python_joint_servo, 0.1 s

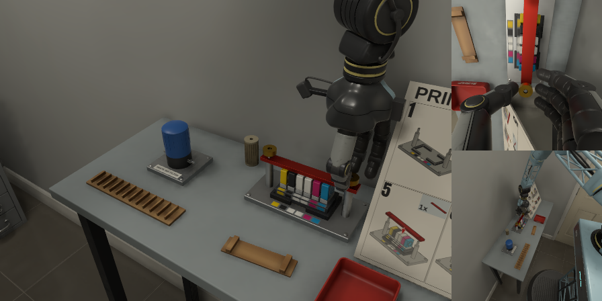R joints 48 66 2 89 -3 25 -37, 547 -516 112, 0 0 -100, 99 -13 0, 29, tips 0 -27 176, 30 25 178, 0 26 178, -30 27 178. Torso joints 806. Camera -23 -605 536, 71 42 -56, 47 -88 -6
arm.servo_j([0.834, 1.154, 0.028, 1.549, -0.051, 0.440, -0.647])
arm.gripper.move(0.029)
arm.move_thumb(0.000, -0.027, 0.176)
arm.move_index(0.030, 0.025, 0.178)
arm.move_middle(0.000, 0.026, 0.178)
arm.move_ring(-0.030, 0.027, 0.178)
torso.move(0.806)

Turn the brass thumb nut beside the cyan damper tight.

arm.servo_j([0.779, 1.146, 0.019, 1.575, -0.040, 0.422, -0.602])
arm.gripper.move(0.028)
arm.move_thumb(0.000, -0.027, 0.175)
arm.move_middle(0.000, 0.024, 0.178)
arm.move_ring(-0.030, 0.025, 0.178)
